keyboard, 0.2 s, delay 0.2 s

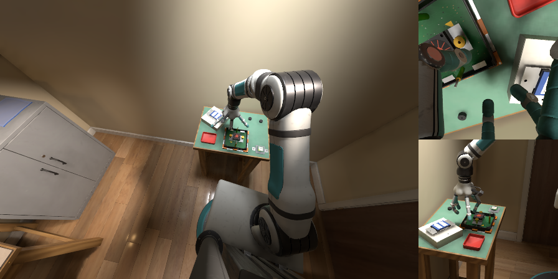R 132 728 557, 0 100 0, 0 0 100, 69, tips 0 -46 147, 113 -36 130, 24 33 147, -24 32 147, -112 -36 130. Camera 834, 0 86 51, 100 0 0

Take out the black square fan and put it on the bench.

> d12 f1 s14 e8 x9 thumb 0 1 0 middle 1 1 1 ring -1 1 1
